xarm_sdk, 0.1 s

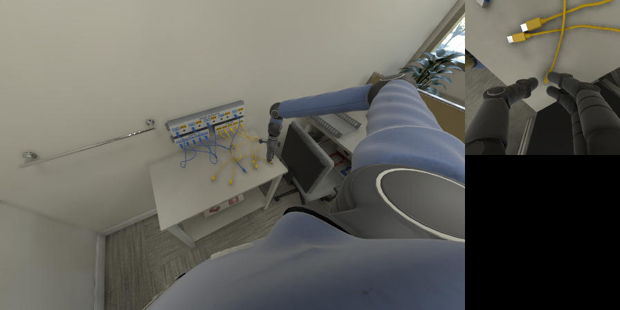R 595 -571 63, -13 1 -99, 71 -70 -10, 16, tips 0 -19 177, 15 18 178, -15 19 178. Base. Head -27 51. Camera 123 -44 922, 56 -28 -78, -45 -89 0
arm.set_servo_cartesian([595.3, -571.0, 63.2, -174.4, 4.6, 45.7])
arm.set_gripper_position(87)
arm.move_thumb(0.0, -19.5, 176.6)
arm.move_index(15.2, 18.1, 178.3)
arm.move_middle(-15.2, 19.0, 177.7)
base.move(0.0, 0.0, 0.0)
head.move(-26.9, 51.0)

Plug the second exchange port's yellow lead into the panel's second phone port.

arm.set_servo_cartesian([600.4, -585.4, 50.5, -165.8, 3.4, 40.3])
arm.set_gripper_position(64)
arm.move_thumb(0.0, -15.5, 175.6)
arm.move_index(15.2, 14.1, 177.3)
arm.move_middle(-15.2, 16.0, 177.7)
